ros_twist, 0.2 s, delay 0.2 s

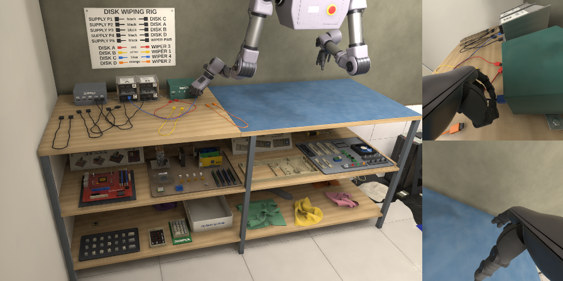R 321 -321 188, 0 0 -100, 94 -34 0, 96, tips 15 -12 123, 26 105 124, 5 106 125, -16 106 122, -40 102 103. L 344 464 28, 22 6 -97, 39 -92 3, 0, tips 16 -37 108, 21 -52 108, 5 -43 67, -12 -42 59, -27 -38 54. Base. Camera -1479 866 736, 85 -24 -47, -25 -97 3

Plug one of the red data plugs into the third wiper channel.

right_twist: {linear: {x: 0.000, y: 0.000, z: 0.000}, angular: {x: 0.00, y: 0.00, z: 0.00}}
right_gripper: {position: 0.096}
right_thumb: {thumb_x: 0.000, thumb_y: 0.000, thumb_z: 0.000}
right_index: {index_x: 0.000, index_y: 0.000, index_z: 0.000}
right_middle: {middle_x: 0.000, middle_y: 0.000, middle_z: 0.000}
right_ring: {ring_x: 0.000, ring_y: 0.000, ring_z: 0.000}
right_little: {little_x: 0.000, little_y: 0.000, little_z: 0.000}
left_twist: {linear: {x: 0.000, y: 0.000, z: 0.000}, angular: {x: 0.00, y: 0.00, z: 0.00}}
left_gripper: {position: 0.006}
left_thumb: {thumb_x: 0.000, thumb_y: 0.000, thumb_z: 0.000}
left_index: {index_x: 0.000, index_y: 0.000, index_z: 0.000}
left_middle: {middle_x: 0.000, middle_y: -0.001, middle_z: 0.007}
left_ring: {ring_x: 0.000, ring_y: 0.000, ring_z: 0.000}
left_little: {little_x: 0.000, little_y: 0.000, little_z: 0.000}
cmd_vel: {linear: {x: 0.000, y: 0.000}, angular: {z: 0.00}}
